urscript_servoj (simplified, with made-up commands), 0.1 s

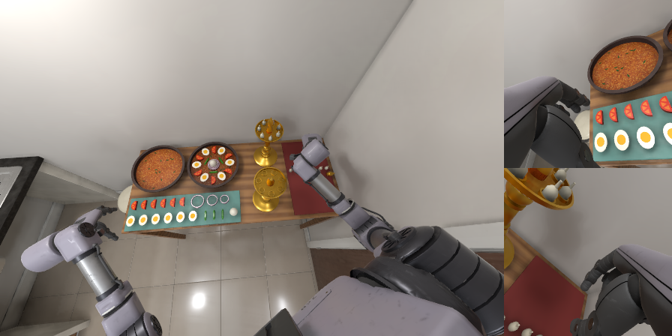R joints -9 26 114 -12 -82 40, 402 -482 1062, -10 -26 -96, 81 -58 8, 23, tips 15 20 124, 23 73 126, 5 44 74, -11 40 66, -27 38 59. L joints 23 17 89 22 -79 -6, 583 361 1063, -7 -3 -100, -99 11 6, 96, tips 15 12 123, 26 -105 124, 5 -106 125, -16 -106 122, -40 -102 103. Torso joints 653. Base. Camera 210 -35 1744, 35 -24 -90, -57 -82 0
right: servoj([-0.1530, 0.4608, 1.9883, -0.2147, -1.4378, 0.6965])
right: rq_move(193)
right: set_thumb([0.015, 0.020, 0.124])
right: set_index([0.023, 0.073, 0.126])
right: set_middle([0.005, 0.044, 0.074])
right: set_ring([-0.011, 0.040, 0.066])
right: set_little([-0.027, 0.038, 0.059])
left: servoj([0.3961, 0.2899, 1.5509, 0.3870, -1.3741, -0.0973])
left: rq_move(0)
left: set_thumb([0.015, 0.012, 0.123])
left: set_index([0.026, -0.105, 0.124])
left: set_middle([0.005, -0.106, 0.125])
left: set_ring([-0.016, -0.106, 0.122])
left: set_little([-0.040, -0.102, 0.103])
set_torso([0.653])
set_base([0.000, 0.000, 0.0000])

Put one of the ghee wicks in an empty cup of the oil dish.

right: servoj([-0.1487, 0.4879, 1.7949, -0.2783, -1.4138, 0.8931])
right: rq_move(191)
